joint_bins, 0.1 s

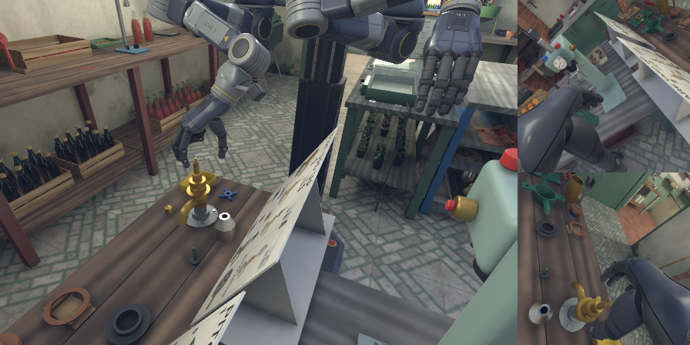R joints 17 104 -105 86 70 -89 111, 552 -108 202, -1 -1 -100, 75 -66 0, 67, tips 15 6 125, 24 88 126, 6 88 125, -10 40 66, -21 39 59. L joints -36 106 58 112 -81 -105 -74, 422 293 374, 0 0 -100, -100 0 0, 96, tips 15 12 123, 21 -106 124, 4 -106 125, -13 -107 122, -28 -104 102. Torso joints 599. Base. Camera 1022 224 546, -76 -32 -56, -41 91 4

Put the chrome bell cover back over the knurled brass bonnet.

127 121 125 129 117 143 117 178 128 128 128 128 128 128 128 128 128 128 128 128 128 128 128 128 128 128 128 128 128 128 255 128 128 128 128 128 128 128 128 128 128 128 128 128 128 128 128 128 128 128
